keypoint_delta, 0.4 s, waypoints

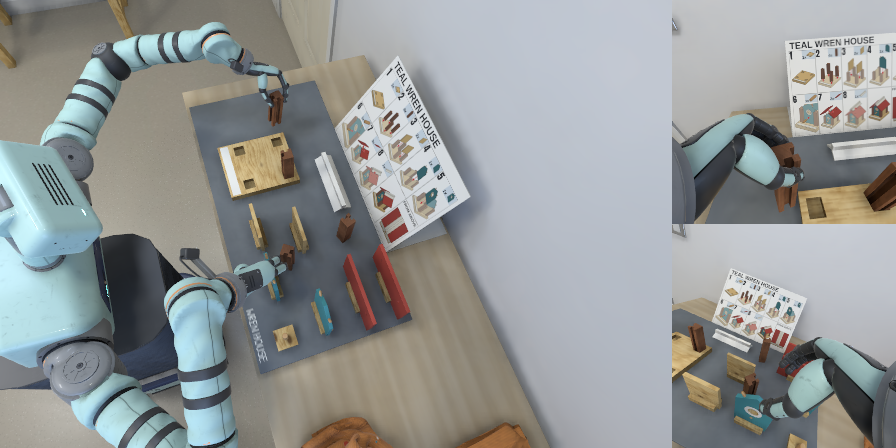R -84 767 222, -11 89 43, 97 0 26, 48, tips 13 9 104, 18 70 105, 4 70 105. L -77 883 711, 33 77 -55, -81 -7 -58, 24, tips 13 -18 105, 18 -54 106, 4 -56 105. Base. Camera 1044, 8 92 38, 100 -9 0

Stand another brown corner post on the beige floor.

R500500500505500501496500498t500500500i500500500m500500499 L525498458466502501449503471t501491498i500506498m500502500 B500500500
